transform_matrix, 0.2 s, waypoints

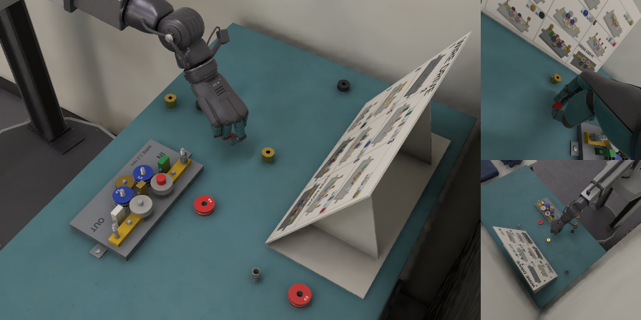R 696 148 37, 1 0 -100, 99 -10 1, 12, tips 15 35 122, 24 61 122, 6 62 123, -8 29 70, -17 31 62. Base. Camera 1211 -422 890, -41 48 -77, 75 66 1
matrix: 0.104 0.995 0.007 0.696 0.995 -0.104 0.005 0.148 0.005 0.007 -1.000 0.037; gripper: 0.012; thumb: 0.015 0.035 0.122; index: 0.024 0.061 0.122; middle: 0.006 0.062 0.123; ring: -0.008 0.029 0.070; little: -0.017 0.031 0.062
base: 0.000 0.000 0.000

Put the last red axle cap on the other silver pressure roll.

matrix: 0.107 0.994 0.007 0.695 0.994 -0.107 0.005 0.105 0.006 0.007 -1.000 0.076; gripper: 0.000; thumb: 0.015 0.039 0.121; index: 0.024 0.059 0.122; middle: 0.006 0.059 0.122; ring: -0.009 0.029 0.069; little: -0.017 0.031 0.064
